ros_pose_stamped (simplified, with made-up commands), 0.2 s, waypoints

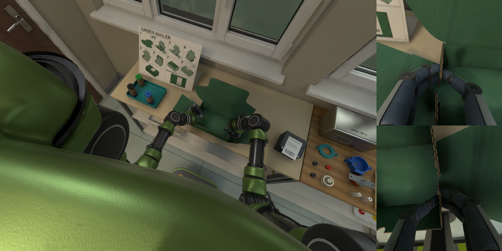R 469 -67 56, 2 -1 -100, -2 -100 1, 0, tips 0 -5 144, 12 9 147, -12 8 145. L 528 170 52, 80 -1 -60, -2 -100 0, 0, tips 0 9 145, 12 -5 144, -12 -5 147. Base. Camera 82 25 909, 35 17 -92, 43 -90 0
right_pose: {position: {x: 0.4687, y: -0.0665, z: 0.0556}, orientation: {x: 1.000, y: -0.009, z: 0.011, w: 0.003}}
right_gripper: {position: 0.0000}
right_thumb: {thumb_x: 0.0000, thumb_y: -0.0054, thumb_z: 0.1440}
right_index: {index_x: 0.0115, index_y: 0.0090, index_z: 0.1467}
right_middle: {middle_x: -0.0115, middle_y: 0.0079, middle_z: 0.1453}
left_pose: {position: {x: 0.5279, y: 0.1697, z: 0.0522}, orientation: {x: 0.895, y: -0.008, z: 0.447, w: 0.004}}
left_gripper: {position: 0.0000}
left_thumb: {thumb_x: 0.0000, thumb_y: 0.0093, thumb_z: 0.1447}
left_index: {index_x: 0.0115, index_y: -0.0047, index_z: 0.1440}
left_middle: {middle_x: -0.0115, middle_y: -0.0048, middle_z: 0.1466}
base: {forward: 0.0000, left: 0.0000, turn_left: 0.000}

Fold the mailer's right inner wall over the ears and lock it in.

right_pose: {position: {x: 0.4699, y: -0.0662, z: 0.0523}, orientation: {x: 1.000, y: -0.005, z: 0.016, w: 0.002}}
right_thumb: {thumb_x: 0.0000, thumb_y: 0.0136, thumb_z: 0.1331}
right_index: {index_x: 0.0115, index_y: -0.0091, index_z: 0.1376}
right_middle: {middle_x: -0.0115, middle_y: -0.0090, middle_z: 0.1375}
left_pose: {position: {x: 0.5275, y: 0.1705, z: 0.0491}, orientation: {x: 0.894, y: -0.005, z: 0.447, w: 0.002}}
left_thumb: {thumb_x: 0.0000, thumb_y: -0.0109, thumb_z: 0.1346}
left_index: {index_x: 0.0115, index_y: 0.0127, index_z: 0.1347}
left_middle: {middle_x: -0.0115, middle_y: 0.0114, middle_z: 0.1382}
